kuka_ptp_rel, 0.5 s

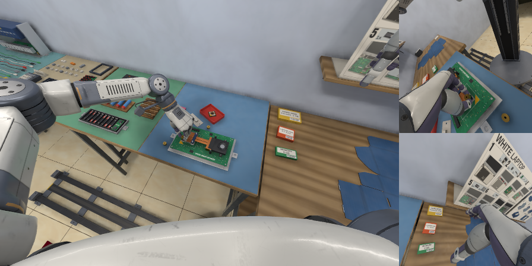R joints 139 82 -102 120 -105 115 -103, 410 -450 367, 0 0 -100, 62 -79 0, 96, tips 15 -12 123, 21 106 124, 4 106 125, -13 107 122, -28 104 102. L joints 88 26 -105 86 128 -66 -85, 474 33 61, 0 0 -100, 66 75 0, 3, tips 15 -34 124, 16 -59 126, 7 -45 63, -10 -42 56, -22 -42 51. Torso joints 679. Base. Head -5 54. Camera 123 -7 561, 59 -5 -81, -9 -100 0

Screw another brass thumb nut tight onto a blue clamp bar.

R: PTP_REL {A1 -0.09, A2 0.21, A3 -0.06, A4 0.31, A5 -0.09, A6 -0.09, A7 0.14}
L: PTP_REL {A1 0.67, A2 -17.00, A3 -2.39, A4 -11.86, A5 -10.50, A6 -30.08, A7 -49.04}
L: GRIP(0.4)
SET_torso({t1 1.9})
